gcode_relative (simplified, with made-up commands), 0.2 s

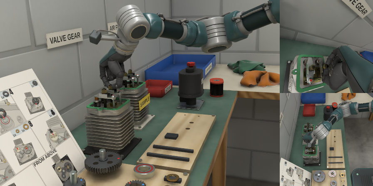R 613 -56 994, 0 -1 -100, 85 -52 0, 2, tips 15 34 106, 18 58 109, 7 45 63, -10 43 56, -22 42 51. Base. Camera 175 746 1240, 38 -88 -28, -92 -39 -5

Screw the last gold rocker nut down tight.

G91 G1 X0.5 Y-0.5 Z0.1 A-0.1 B0.0 C-0.6 S0.0
